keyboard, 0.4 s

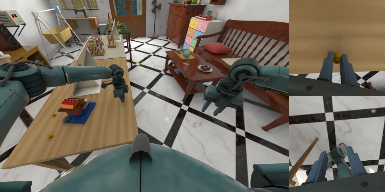R 299 364 256, 0 100 0, 91 0 -43, 39. L -140 469 421, 0 100 1, 6 -1 100, 15. Base. Head -1 46. Camera 509, 0 72 69, 100 0 0

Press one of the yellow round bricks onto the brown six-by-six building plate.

L> r11 q2 x15
